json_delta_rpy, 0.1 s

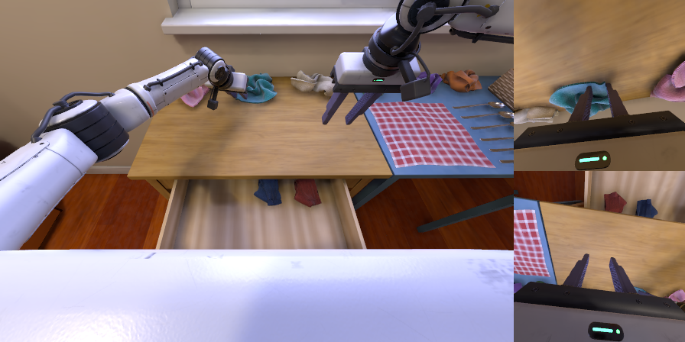R 495 -208 958, 26 0 -97, 0 100 1, 50. L 763 66 839, 62 -20 -76, 25 97 -5, 34. Base. Head 0 58. Camera 138 0 1273, 53 0 -85, 0 -100 0

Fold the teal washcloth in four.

{"left": {"rotation": {"roll": 0.0, "pitch": 0.1, "yaw": 0.2}, "grip": 0.26}}
